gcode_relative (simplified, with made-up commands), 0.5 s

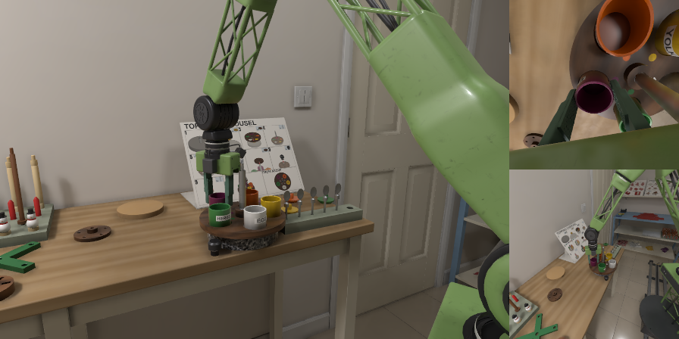R 733 -102 76, 0 0 -100, -99 -13 0, 54. Base. Camera 122 526 376, 60 -77 -23, -79 -61 0

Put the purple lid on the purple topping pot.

G91 G1 X0.0 Y0.0 Z4.3 A0.0 B0.0 C0.0 S65.7
